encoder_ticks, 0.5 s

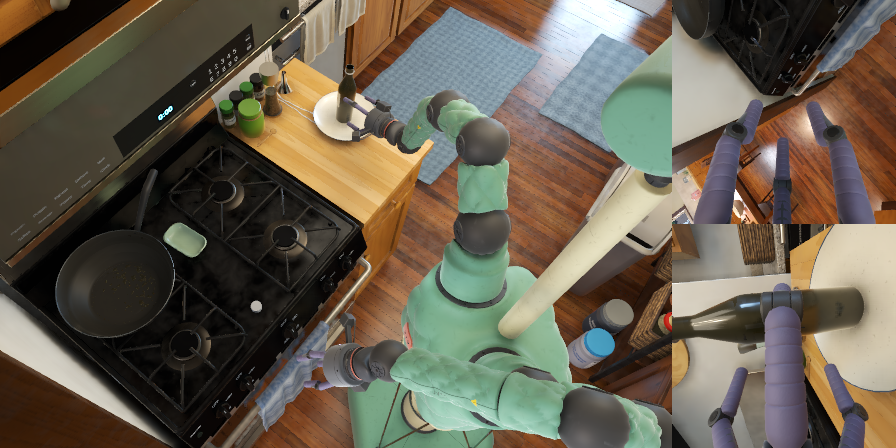R joints 86 21 67 52 143 60 -109, 204 -815 101, 57 -79 -23, -52 -13 -84, 102. L joints -21 -51 93 94 -56 20 172, 428 36 274, 58 -21 -79, -80 -35 -49, 51. Torso joints 428. Camera 454 335 1485, -9 -47 -88, -99 13 3
3028,2290,2816,2634,3680,2730,805,102,1804,1466,3112,3118,1408,2271,4005,51,428

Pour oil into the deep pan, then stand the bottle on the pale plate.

3100,1968,2881,2919,3585,2675,837,102,1804,1467,3112,3117,1408,2271,4005,51,428
